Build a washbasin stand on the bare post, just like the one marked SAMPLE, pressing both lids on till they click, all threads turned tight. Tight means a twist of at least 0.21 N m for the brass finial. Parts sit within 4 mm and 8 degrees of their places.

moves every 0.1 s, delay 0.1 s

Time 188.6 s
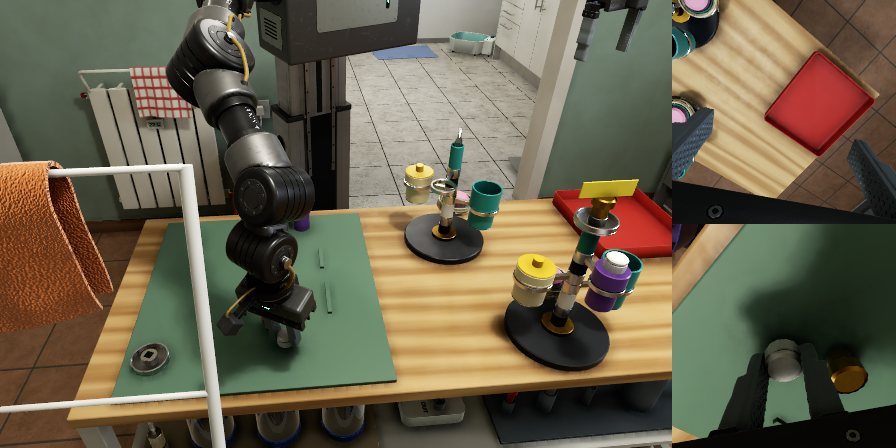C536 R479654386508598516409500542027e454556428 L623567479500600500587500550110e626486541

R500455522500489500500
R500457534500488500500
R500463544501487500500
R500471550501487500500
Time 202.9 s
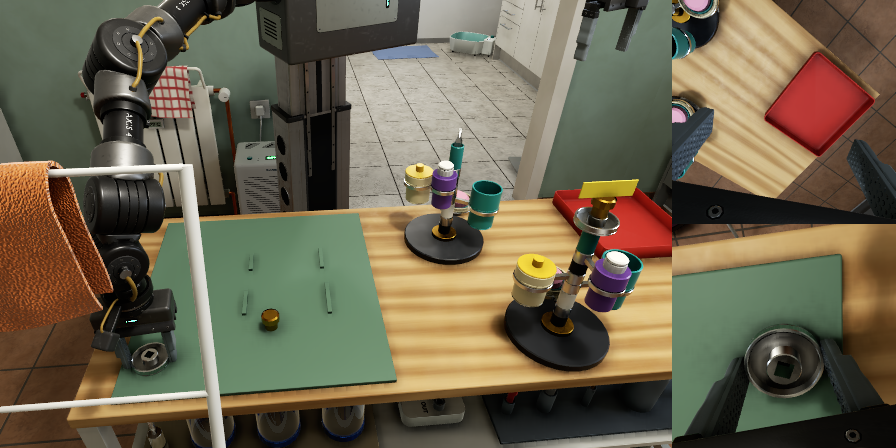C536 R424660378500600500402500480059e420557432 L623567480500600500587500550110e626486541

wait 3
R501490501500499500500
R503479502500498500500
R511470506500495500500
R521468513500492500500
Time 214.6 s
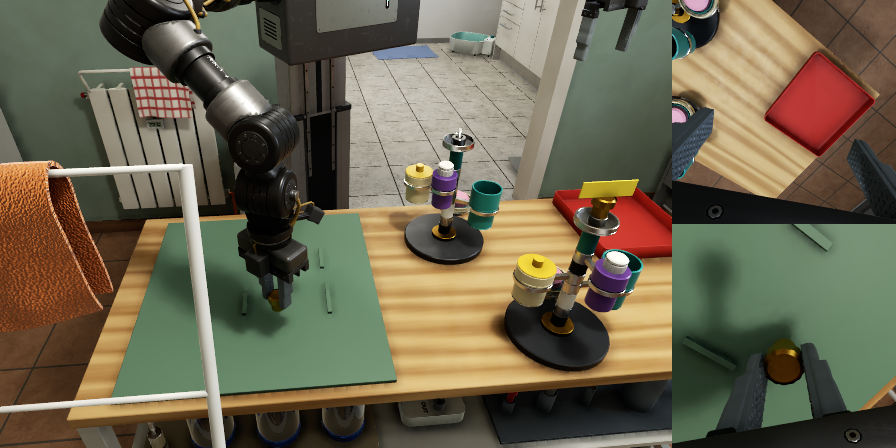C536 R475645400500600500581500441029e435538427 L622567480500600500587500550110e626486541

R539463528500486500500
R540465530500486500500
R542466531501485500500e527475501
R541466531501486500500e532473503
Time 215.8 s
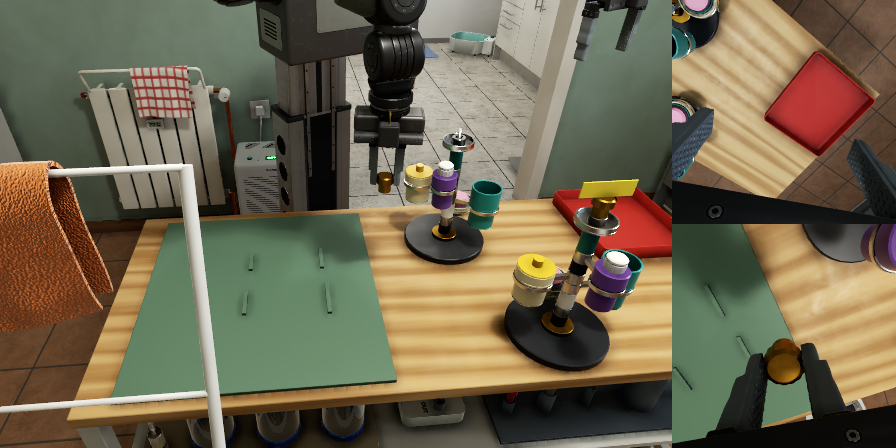C536 R521609433500600500600500491029e466511432 L623567480500600500587500550110e625486541

R543471533500486500500
R544472533500486500500
R544473533500486500500
R543475532500486500500
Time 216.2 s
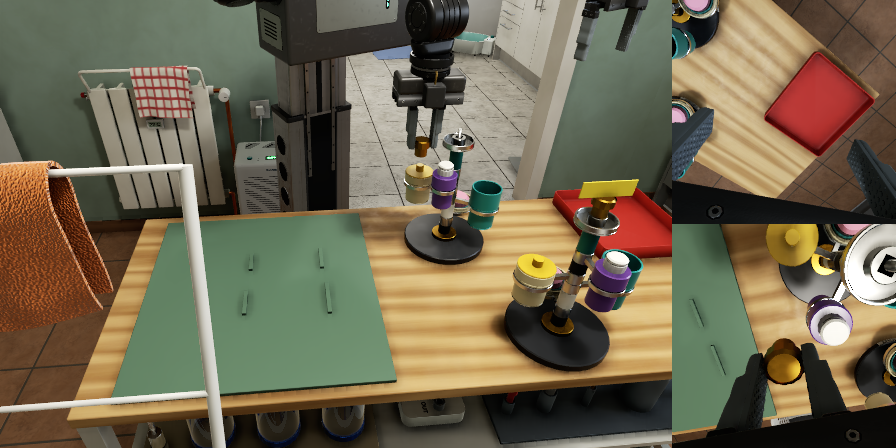C536 R540596448500600500599500513029e481504440 L623567480500600500587500550110e625486541

R539479529500488500500
R534484526500489500500
R526491519500492499500
R518496514501494499500
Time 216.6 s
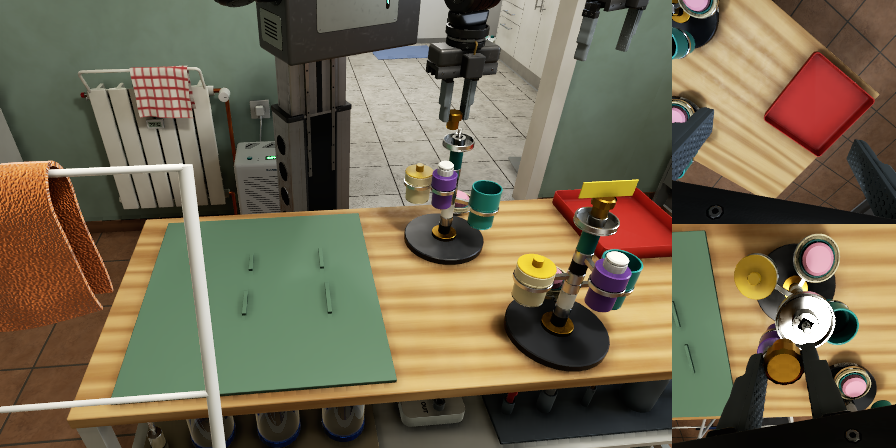C536 R554589459499600499596501529029e495499449 L623567480500600500587500550110e625486541

R510500507
R503500503500498500500
hold
hold
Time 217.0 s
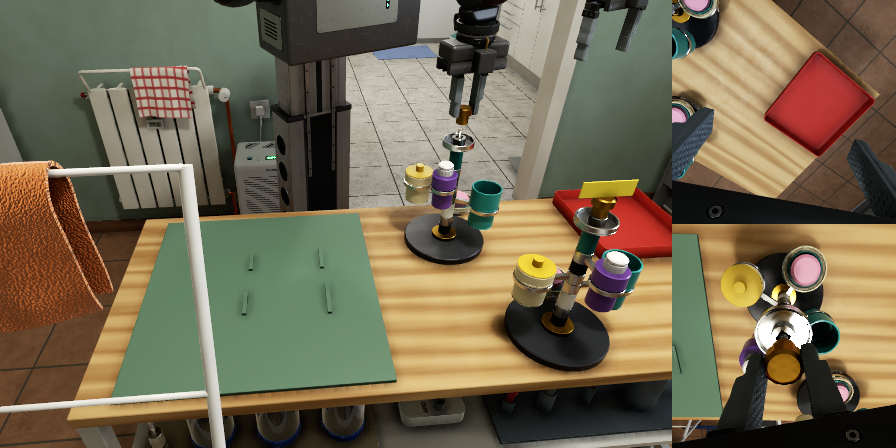C536 R558589461500600500594500533029e500499453 L623567480500600500587500550110e625486541

hold
hold
R500500499
R499500499
hold
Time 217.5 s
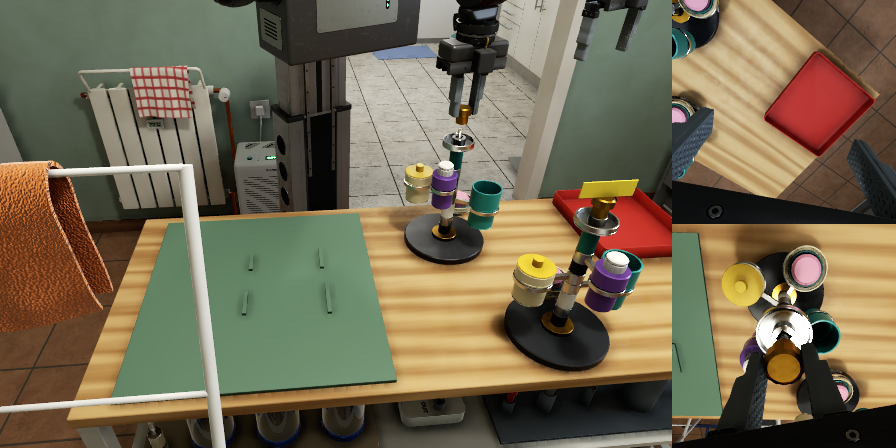C536 R558589461500600500594500533029e500498453 L623567480500600500587500550110e625486541

hold
hold
R500503500
R501506500
R501509500501500500500
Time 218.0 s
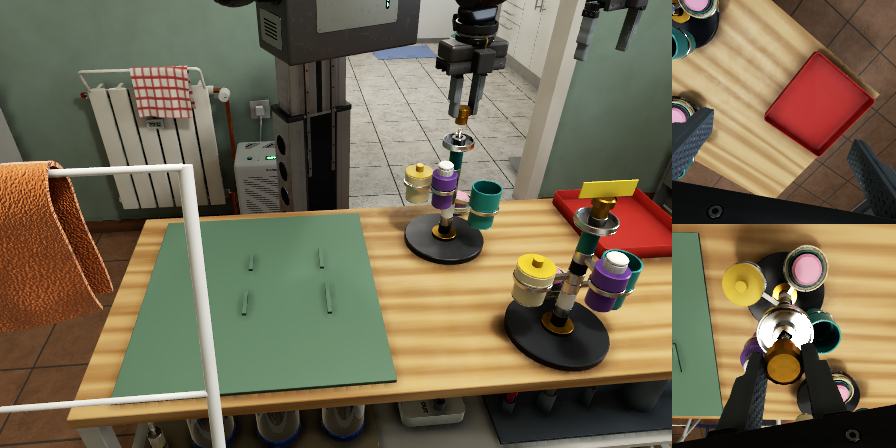C536 R558589461500600500594500533029e499499453 L623567480500600500587500550110e625486541

R501508500
R500508500
R499508501
R499507501
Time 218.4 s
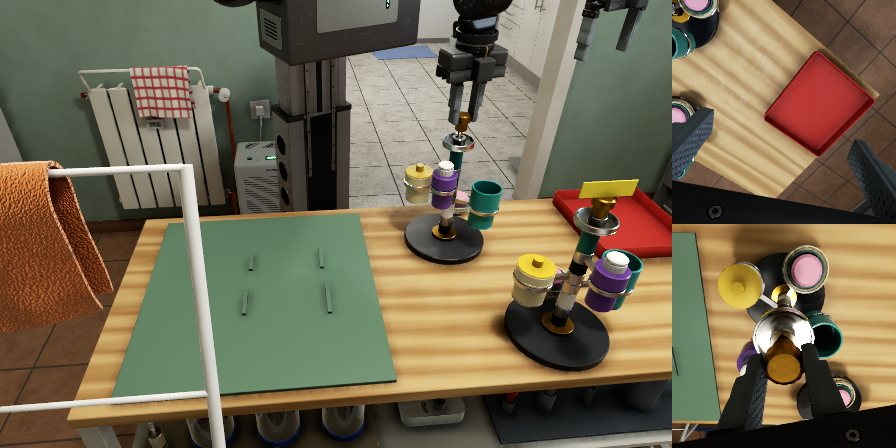C536 R558592461500600501594500533029e500501452 L623567480500600500587500550110e625486541

R500506501
hold
R500501500
hold
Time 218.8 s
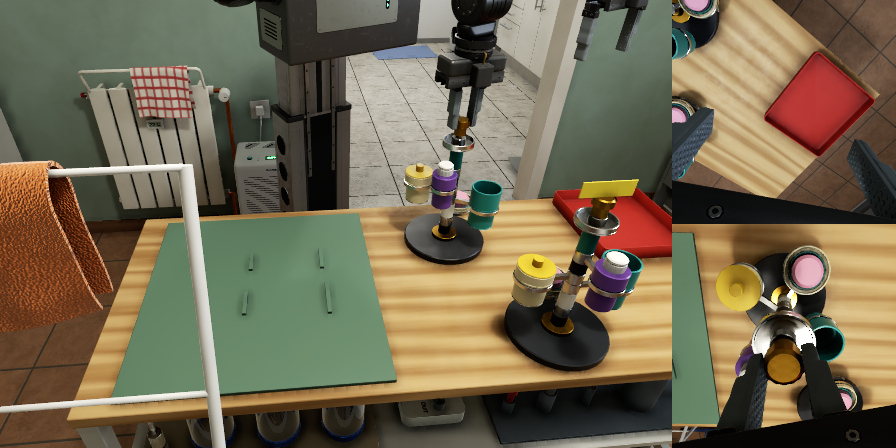C536 R558595461500600500594500533029e501502451 L623567480500600500587500550110e625486541

hold
R500501500500516500500e500501499
R500501500500533500500
R500501500500549500500
R500501500500557500500
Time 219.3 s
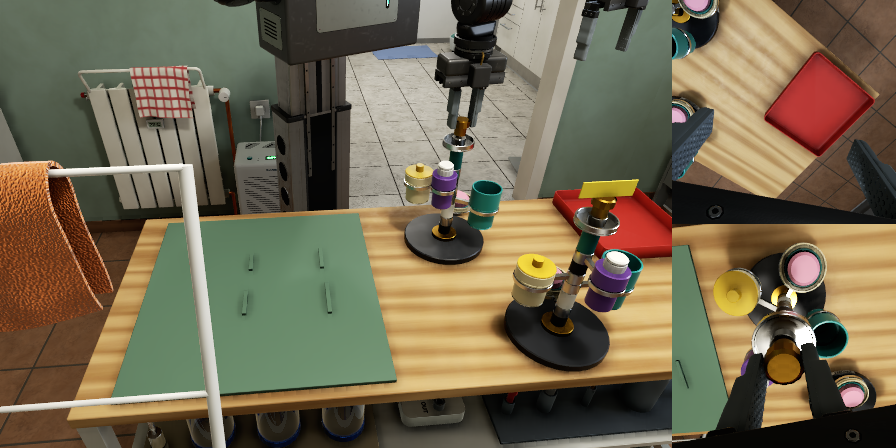C536 R558595461500600500599500515029e501503451 L623567480500600500587500550110e626486541

R500501500500561500500e499507496
R500501500500562500500e500502499
R500501500500562500500e501499501
R500501500500561500500e501501500
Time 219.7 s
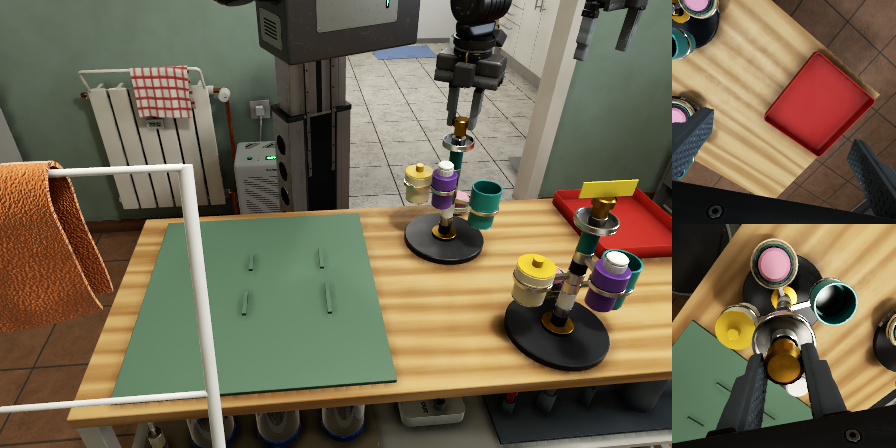C536 R558595461500600500581500441029e500505449 L622567480500600500587500550110e626486541

R500501500500561500500e501503499
R500501500500562500500e501501500
R500501500500562500500e502501501
R500501500500562500500e502499502
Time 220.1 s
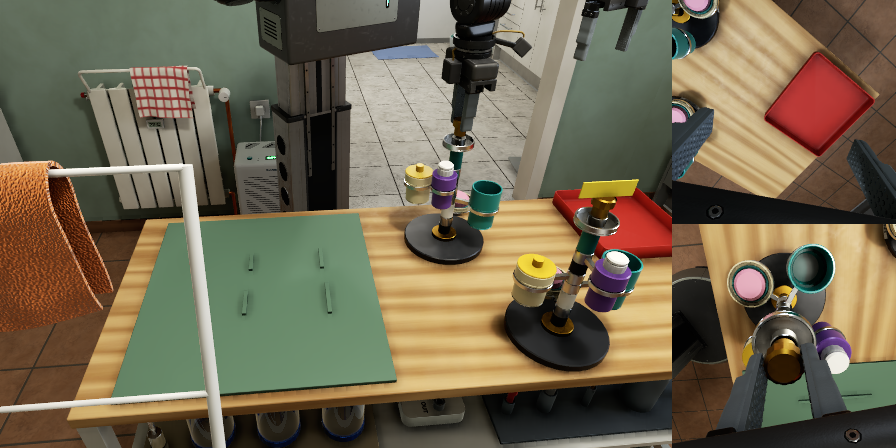C536 R558595461501600500514500401029e500506449 L622567480500600500587500550110e626486541

R500501500500562500500
R500501499500561500500e502500501
R500501499500562500500
R500501499500562500500e502497503
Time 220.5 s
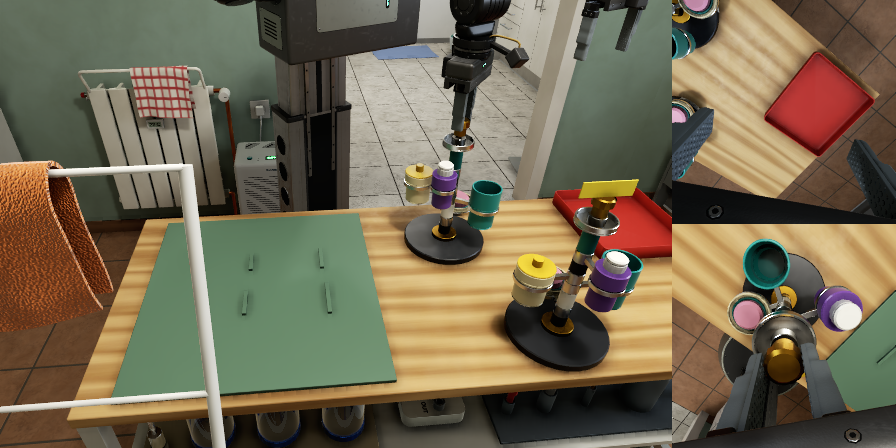C536 R558595461500600500437500422029e500506449 L623567480500600500587500550110e626486541

R500501499500562500500
R500501499500562500500e501496503
R500501499500561500500
R500501499500561500500e501498501
